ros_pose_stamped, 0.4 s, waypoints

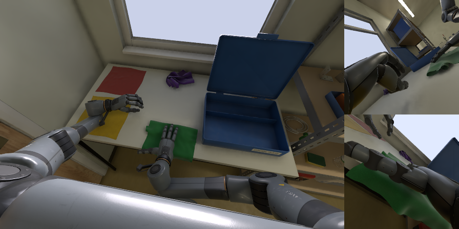R 394 91 766, 38 -1 -92, 92 -3 38, 96, tips 124 1 32, 33 143 96, 6 154 100, -22 145 97. L 546 265 854, 27 -76 -59, -21 55 -81, 24, tips 17 -26 124, 25 -67 125, 6 -67 125, -14 -67 121. Base. Head 10 56. Camera 120 12 1477, 55 10 -83, 17 -99 0
right_pose: {position: {x: 0.3941, y: 0.0913, z: 0.7660}, orientation: {x: 0.706, y: 0.681, z: 0.136, w: 0.140}}
right_gripper: {position: 0.0960}
right_thumb: {thumb_x: 0.1237, thumb_y: 0.0008, thumb_z: 0.0317}
right_index: {index_x: 0.0333, index_y: 0.1429, index_z: 0.0961}
right_middle: {middle_x: 0.0056, middle_y: 0.1544, middle_z: 0.0998}
right_ring: {ring_x: -0.0219, ring_y: 0.1448, ring_z: 0.0967}
left_pose: {position: {x: 0.5458, y: 0.2649, z: 0.8535}, orientation: {x: -0.158, y: 0.878, z: -0.446, w: 0.074}}
left_gripper: {position: 0.0240}
left_thumb: {thumb_x: 0.0168, thumb_y: -0.0261, thumb_z: 0.1238}
left_index: {index_x: 0.0253, index_y: -0.0666, index_z: 0.1248}
left_middle: {middle_x: 0.0056, middle_y: -0.0666, middle_z: 0.1247}
left_ring: {ring_x: -0.0144, ring_y: -0.0671, ring_z: 0.1214}
base: {forward: 0.0000, left: 0.0000, turn_left: 0.000}
head: {pan: 0.173, tilt: 0.978}

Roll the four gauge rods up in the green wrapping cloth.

right_pose: {position: {x: 0.4043, y: 0.0910, z: 0.7640}, orientation: {x: 0.706, y: 0.681, z: 0.134, w: 0.143}}
right_thumb: {thumb_x: 0.1234, thumb_y: 0.0010, thumb_z: 0.0312}
right_index: {index_x: 0.0334, index_y: 0.1418, index_z: 0.0972}
right_middle: {middle_x: 0.0056, middle_y: 0.1533, middle_z: 0.1013}
right_ring: {ring_x: -0.0217, ring_y: 0.1447, ring_z: 0.0968}
left_pose: {position: {x: 0.5465, y: 0.2647, z: 0.8531}, orientation: {x: -0.158, y: 0.878, z: -0.446, w: 0.074}}
left_gripper: {position: 0.0239}
left_thumb: {thumb_x: 0.0168, thumb_y: -0.0269, thumb_z: 0.1234}
left_index: {index_x: 0.0254, index_y: -0.0671, index_z: 0.1253}
left_middle: {middle_x: 0.0056, middle_y: -0.0661, middle_z: 0.1247}
left_ring: {ring_x: -0.0147, ring_y: -0.0671, ring_z: 0.1214}
base: {forward: -0.0008, left: 0.0001, turn_left: 0.000}
head: {pan: 0.165, tilt: 0.982}
